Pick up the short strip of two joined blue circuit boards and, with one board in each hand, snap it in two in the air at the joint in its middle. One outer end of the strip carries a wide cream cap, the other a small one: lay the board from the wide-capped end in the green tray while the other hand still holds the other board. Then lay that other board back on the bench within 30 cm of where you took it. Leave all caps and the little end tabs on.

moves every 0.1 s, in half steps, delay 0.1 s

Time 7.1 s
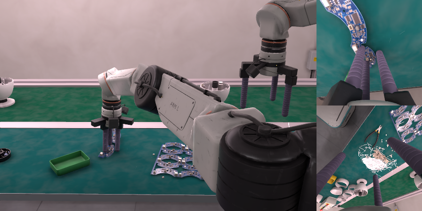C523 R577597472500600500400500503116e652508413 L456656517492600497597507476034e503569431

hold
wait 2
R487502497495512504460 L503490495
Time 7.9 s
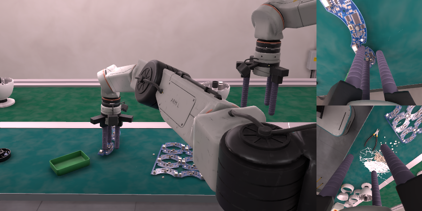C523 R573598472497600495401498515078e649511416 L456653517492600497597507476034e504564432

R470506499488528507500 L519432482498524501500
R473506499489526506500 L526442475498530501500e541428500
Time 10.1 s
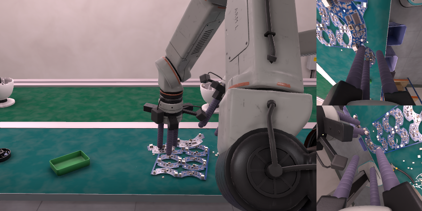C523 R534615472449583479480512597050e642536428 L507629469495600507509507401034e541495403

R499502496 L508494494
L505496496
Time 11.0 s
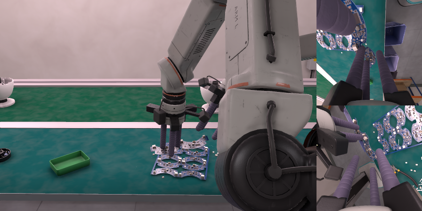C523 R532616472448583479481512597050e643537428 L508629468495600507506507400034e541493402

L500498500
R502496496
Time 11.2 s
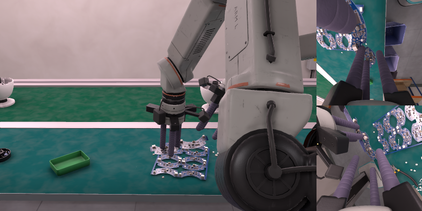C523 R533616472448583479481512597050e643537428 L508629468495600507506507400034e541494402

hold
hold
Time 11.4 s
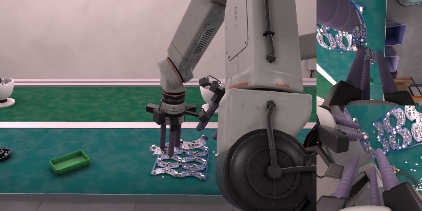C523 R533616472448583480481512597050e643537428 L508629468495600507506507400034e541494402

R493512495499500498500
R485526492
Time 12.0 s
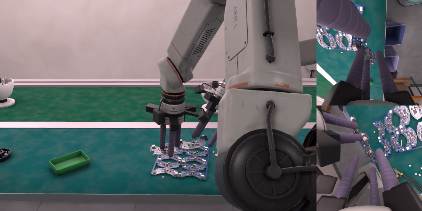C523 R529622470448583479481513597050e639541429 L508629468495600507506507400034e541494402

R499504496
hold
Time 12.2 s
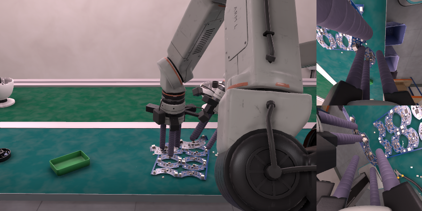C523 R528623470448583479481513597050e639542429 L508629468495600507506507400034e541494402

hold
R500496497500500500480
hold
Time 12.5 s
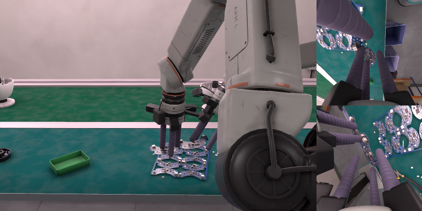C523 R528624470448583479481513597050e639542429 L508629468495600507506507400034e541494402

R503498497
hold
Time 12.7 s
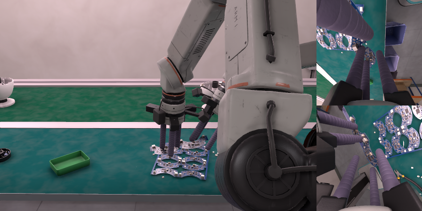C523 R528624470448583479481513597049e638542429 L508629468495600507506507400034e541494402

R503498497
hold
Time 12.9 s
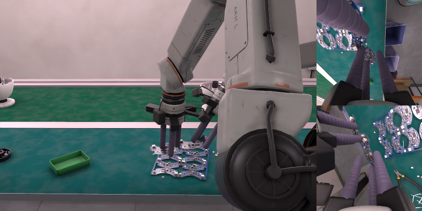C523 R528624470448583479482513597034e639542429 L508629468495600507506507400033e541494402

R503498497500500500495
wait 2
L502498499500500497500
R503500497499498506500
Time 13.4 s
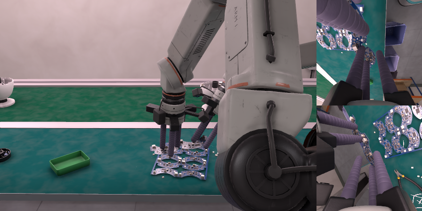C523 R528624470448583479482514597034e639542429 L508629468495600507506507400033e541494402

R502502499499496511500 L502498499502502493500
R503504500499496514500 L504500499502502490500
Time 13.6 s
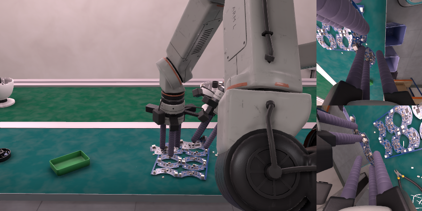C523 R528624470447582478481513597034e639543429 L508629468496600507506507400033e540494402

R504506502498496517500 L503502497501502489500
R503506500497496521500 L502502499503504487500
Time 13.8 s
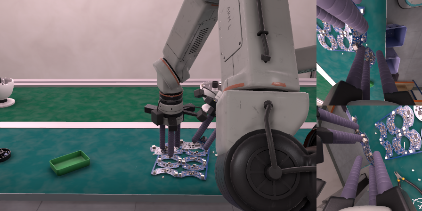C523 R528625470445580477479513597034e642546431 L508629468499600508505508400033e536493402

R507504499497496518500 L499500498503504487500
R510500500497498513500 L495500497501502492500
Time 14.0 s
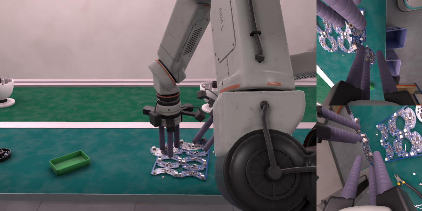C523 R528626470440576476477512596034e645550432 L508630468503600508505508400033e531493402

R513498500 L492500496
R513496497e511518504 L492500496
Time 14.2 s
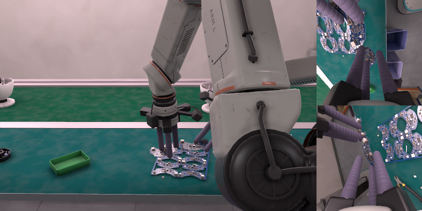C523 R529626471435571474475512596034e648553433 L507630468508599509504508400033e526493401

R509496498e505518503
Re494508502
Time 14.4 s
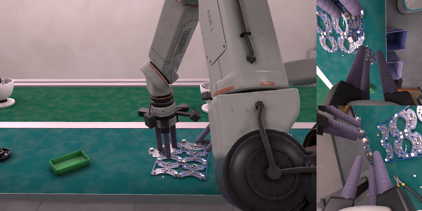C523 R530626471435571474475512596034e650554433 L506631468508599509504508400033e525493401

hold
hold
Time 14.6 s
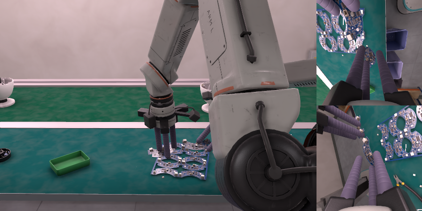C523 R531626471435571474475512596034e650554433 L506630468508599509504508400033e525493401

L483498504500496500500
R500498497 L462498511501492502500
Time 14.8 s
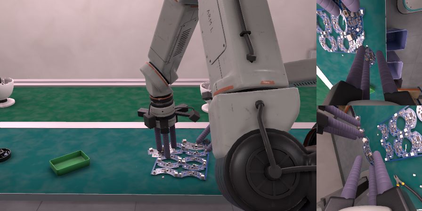C523 R531626471435571473475512596034e650554433 L506631468508599509504508400033e525493402

R485502497498508501500 L442502517500486503500e489524525
R466506494496516501500 L427502522498482504500e487530531
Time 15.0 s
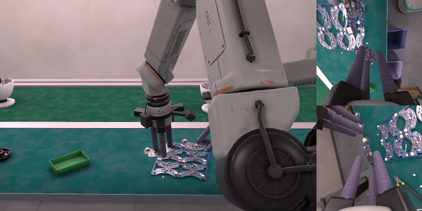C523 R531626471435571474475512596034e650554433 L503631469508599509506508401033e523494402

R450510492493524501500 L412502529498480504500e478536533
R438512491490530500500 L402502529499478506500
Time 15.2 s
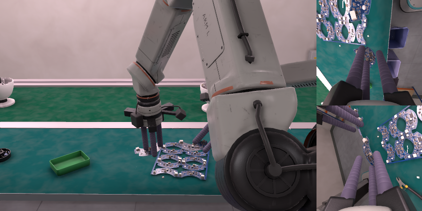C523 R527627470433570476480514597034e649555433 L494631472506599508513507401033e522497405

R433514491490532500500e463516497 L399504529499476506500
R434514492491534502500e459516498 L398502530499476506500
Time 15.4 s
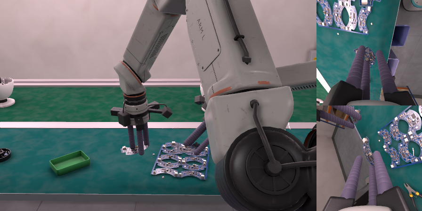C523 R520629469431569481491518598034e645555432 L483632475504600508521507403033e518501408

R434514492491534502500e452506493 L399502532498478507500
R434514492490534500500e450508490 L401502530498478507500
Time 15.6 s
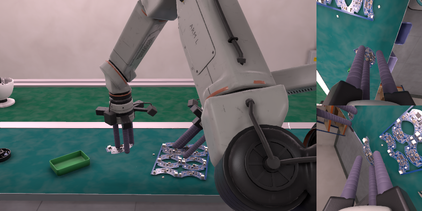C523 R512631469429569487503522598034e640556432 L471632479502600508530507405033e514505412

R434512492490534500500e446508488 L401502530499476506500
R434514492490534500500e442506483 L401502530499476506500
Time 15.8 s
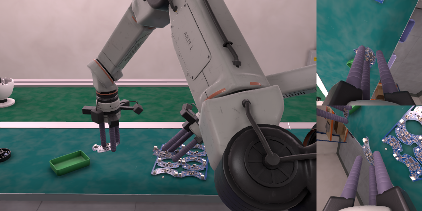C523 R505632468427568493515526595034e635557431 L460633483499600506538506408033e510511415

R435518494493536501500e435506481 L401504530499478506500
R440522493493534501500e434506477 L405506529499478506500
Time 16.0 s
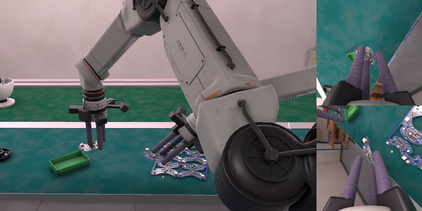C523 R497634467427568499527530591034e629557429 L449634486497600505546506411033e505518418

R455532496491532502500e437508477 L420514522499480506500
R469538497493528501500e445512478 L440526516499484506500
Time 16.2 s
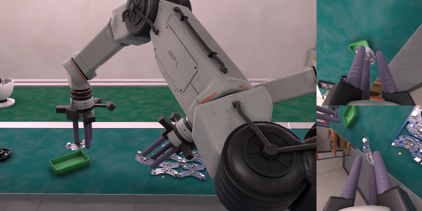C523 R490637467427568507539533586034e621557427 L438635490495600504553506416033e500526421

R486534499496518501500e463520487 L468532511501490504500
R499524498e486526496 L490532503503494503500
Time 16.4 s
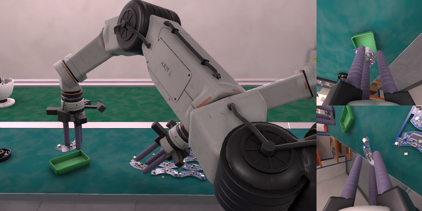C523 R486642467428568512547536580034e616558425 L430638491494600503559506419033e496534422

R506510498500502500500e496522501 L502524499
R505502496 L505514496
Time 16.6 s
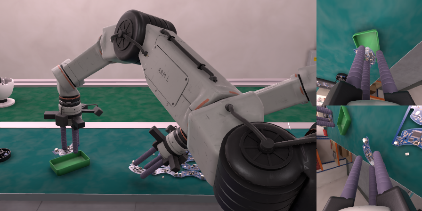C523 R485645467428568514550537579034e614559424 L428642492493600503560507421033e495537423

R502498496 L503504497
hold
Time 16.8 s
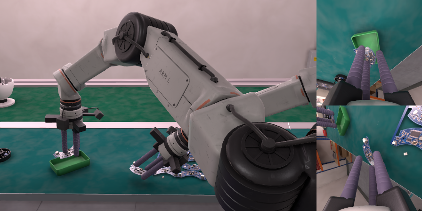C523 R486646467428568514550537578034e614560424 L429644492492600504561508421033e495538423

hold
hold
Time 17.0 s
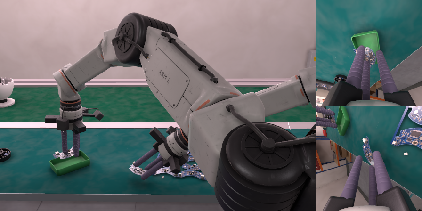C523 R486646467428568514550537578034e614560424 L429644492492600504561508421033e495538424

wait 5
L502512499
L500528500
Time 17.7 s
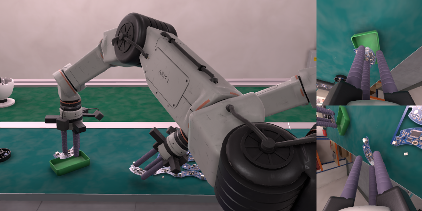C523 R486646467428568514550537578034e614560424 L429644492492600504561508421033e495538424

L502538499
L503534500500500500500
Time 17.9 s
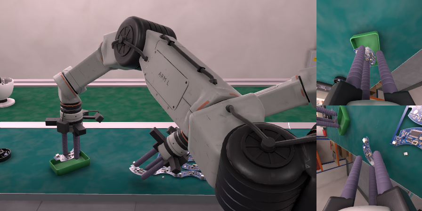C523 R486646467428568514550537578034e614560424 L429647492492600503561507421033e494541424

L503526497
L502514496
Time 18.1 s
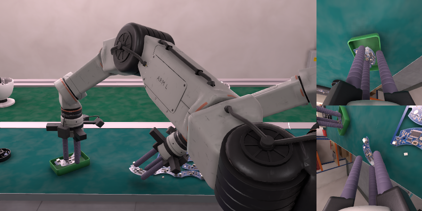C523 R486646467428568514550537578034e614560424 L429651493492600503561507421033e494544425

L503504497
hold
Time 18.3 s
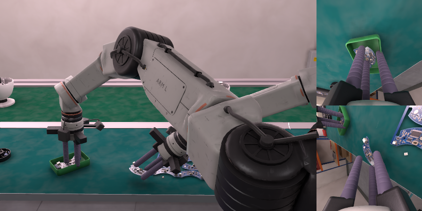C523 R486646467428568514550537578034e614560424 L429654493492600503561507421033e493546425

hold
hold
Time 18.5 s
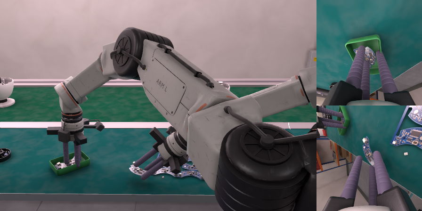C523 R486646467428568514550537578034e614560424 L429654493492600503561507421033e493546425

L502498499500500500510
L500498497500500500507
L502496496
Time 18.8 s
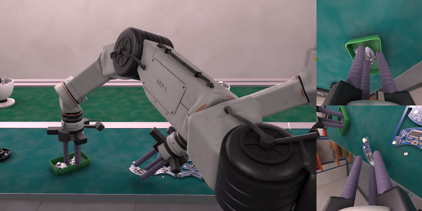C523 R486646467428568514550537578034e614560424 L429654493492600503561507421033e493546425

hold
L503492497
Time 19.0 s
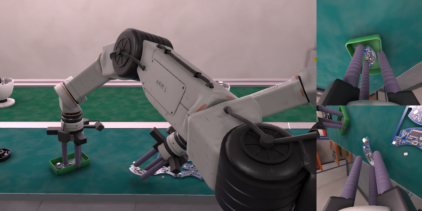C523 R486646467428568514550537578034e614560424 L428654493492600503561507421041e493546425

L503488497
L503478497
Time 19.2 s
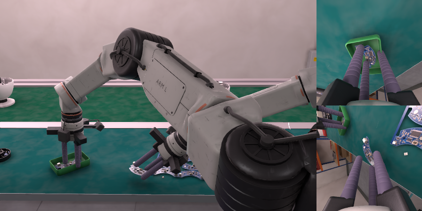C523 R486646467428568514550537578034e614560424 L429654493492600503561507421041e493546425

L503470497
L503458497
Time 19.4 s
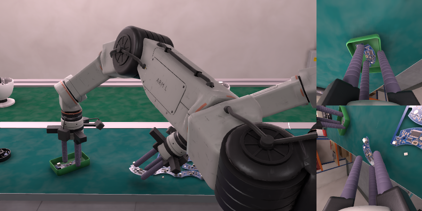C523 R486646467428568514550537578034e614560424 L429653493492600503561507421041e493544425

L502446496
L502438496500500500540
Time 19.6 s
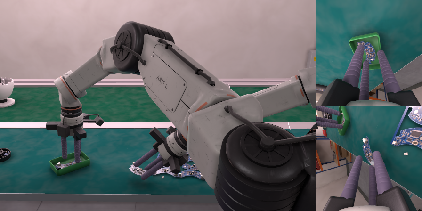C523 R486646467428568514550537578034e614560424 L429648493492600503561507421041e494542424

L503436497500500500540
L503442497500500500540e504486499
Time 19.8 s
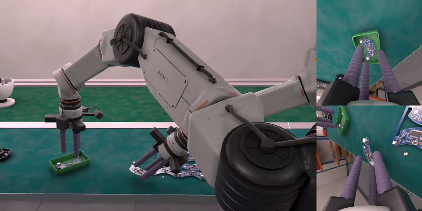C523 R486646467428568514550537578034e614560424 L429642493492600503561507421041e494537423

L502454496498500501540
L502470499498500501536
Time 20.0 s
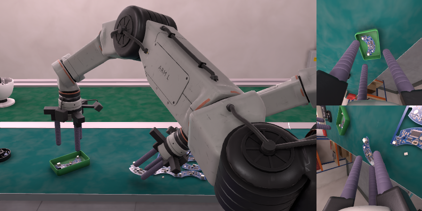C523 R486646467428568514550537578034e614560424 L429635493492600504561507421080e495534422

hold
hold
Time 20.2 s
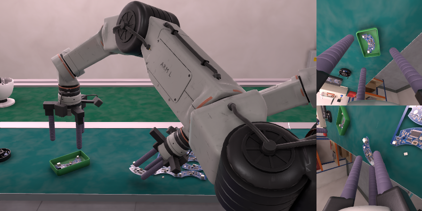C523 R486646467428568514550537578034e614560424 L429632493492600503560507421112e496533422

hold
hold
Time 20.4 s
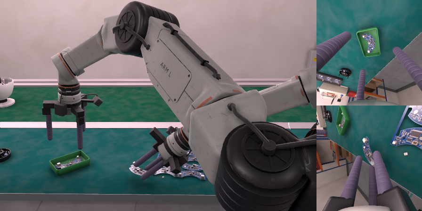C523 R486646467428568514550537578034e614560424 L429632493492600503561507421116e496533422

R502506506499498498500
R502516512496498495500e497558500 Le497514505
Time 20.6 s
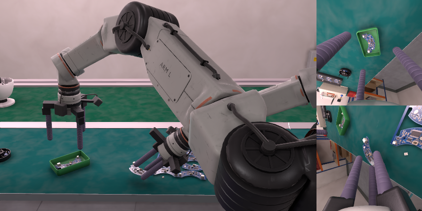C523 R486646467428568514550537578034e614560424 L428632493492600503561507421116e496533422

R502524509496498495500e496562498
R504524505e493550498
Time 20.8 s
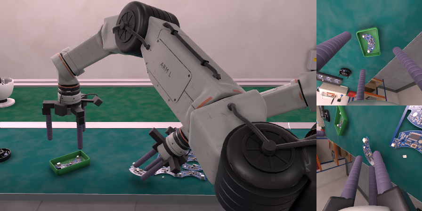C523 R485648468429570512550537579034e614565424 L429632493492600503561507421116e496533422

R503518500
R504512499
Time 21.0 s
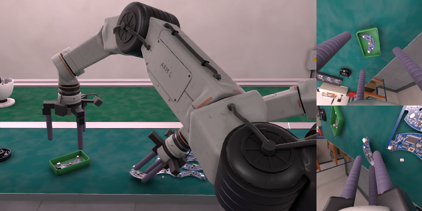C523 R485651469430571511550537578034e614570424 L429632493492600503561507421116e496533422

R503504497 L503496495
hold
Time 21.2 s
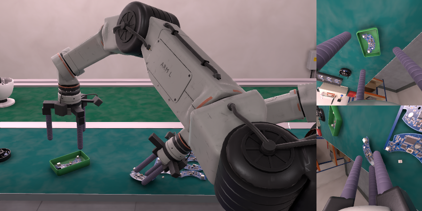C523 R486652469430571511550537578034e614571424 L429632493492600503561507421116e496533422

hold
hold
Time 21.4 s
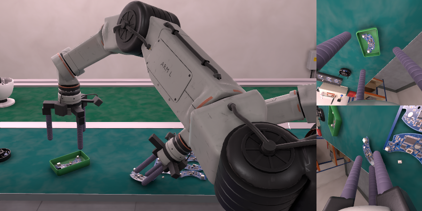C523 R486653469430571511550537578034e614571424 L429632493492600503561507421116e496533422

R502498496500500500510
R502498496500500500507
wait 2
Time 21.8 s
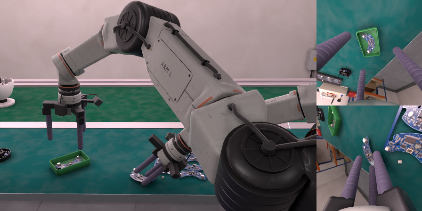C523 R486653469430571511550537578035e614571424 L429632493492600503561507421116e496533422

hold
hold
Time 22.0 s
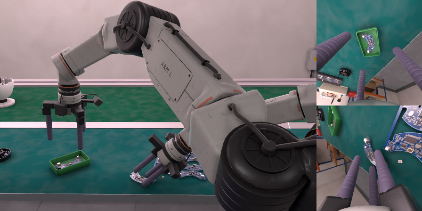C523 R486653469430571511550537578041e614571424 L429632493492600503561507421116e496533422

R505492496
R507486496
